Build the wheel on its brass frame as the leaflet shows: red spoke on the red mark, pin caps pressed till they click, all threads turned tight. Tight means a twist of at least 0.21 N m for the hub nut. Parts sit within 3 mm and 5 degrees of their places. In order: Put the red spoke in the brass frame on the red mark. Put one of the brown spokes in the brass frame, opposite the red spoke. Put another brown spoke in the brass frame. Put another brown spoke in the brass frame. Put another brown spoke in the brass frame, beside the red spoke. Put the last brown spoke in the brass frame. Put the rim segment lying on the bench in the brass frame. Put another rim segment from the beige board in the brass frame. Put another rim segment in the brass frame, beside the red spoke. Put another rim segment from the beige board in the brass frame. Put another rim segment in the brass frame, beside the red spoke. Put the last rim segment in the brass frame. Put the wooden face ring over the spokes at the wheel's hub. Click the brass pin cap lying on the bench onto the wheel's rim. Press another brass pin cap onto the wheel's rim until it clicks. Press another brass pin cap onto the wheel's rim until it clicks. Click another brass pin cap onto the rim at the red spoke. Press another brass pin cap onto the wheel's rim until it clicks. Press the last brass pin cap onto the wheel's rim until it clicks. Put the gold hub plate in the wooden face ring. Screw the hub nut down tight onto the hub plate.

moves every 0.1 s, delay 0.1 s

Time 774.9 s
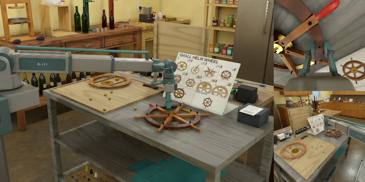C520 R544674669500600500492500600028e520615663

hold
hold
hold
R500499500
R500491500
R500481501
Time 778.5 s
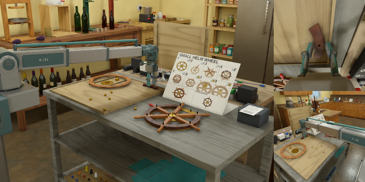C520 R524671758500600500570500571040e504612743

hold
R500501500
R500500500500500500477
hold
hold
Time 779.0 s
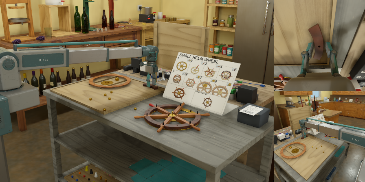C520 R524672758500600500570500571037e504613743

hold
hold
hold
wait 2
R500491500
R500481499
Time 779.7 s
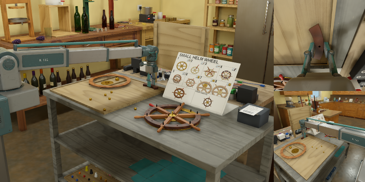C520 R524672758500600500570500571028e504613743

R500471492
R500468482500501500500
R500472464500502500500
R500478447500502500500
R500487433500503500500
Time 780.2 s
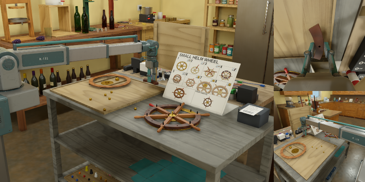C520 R524662753500600500571500571028e504604738

R500494425500503500500
R501499421500503500500
R502500420500503500500
R507500420500504500500
R513500422500504500500
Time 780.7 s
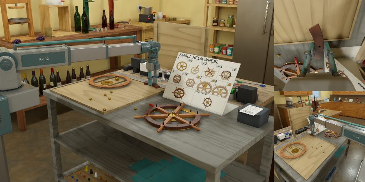C520 R525659718500600500574500567028e503601702

R522500424499504500500
R531500428499504500500
R541500433499504500500
R550500438499504500500
R557500443
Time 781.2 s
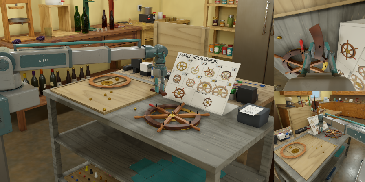C520 R537659687500600500578500562028e516601676

R560500447500503500500
R559500451500503500500
R555501456500504499500
R546502463
R538503469500502499500
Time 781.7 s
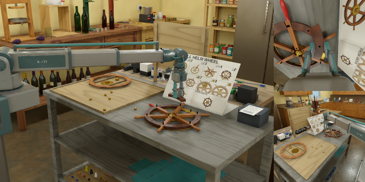C520 R560659667499600500581500559028e536601661

R531506474500502500500
R527511479
R519517485
R512521491
R505518496
